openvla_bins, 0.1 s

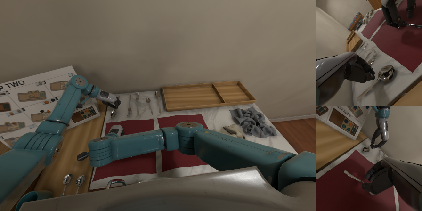R -192 170 531, -2 61 79, -7 -79 61, 16, tips 15 32 124, 21 63 125, 4 63 125. L -267 9 649, -1 51 86, -100 6 -4, 0, tips 15 -44 124, 22 -54 125, 4 -51 125. Base. Camera 1402, 0 -61 -79

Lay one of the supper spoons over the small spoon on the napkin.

134 123 126 128 128 127 48 128 128 128 128 129 128 128 128 128 128 128 128 128 128 128 0 128 128 128 128 128 128 128 128 128 128 128 128
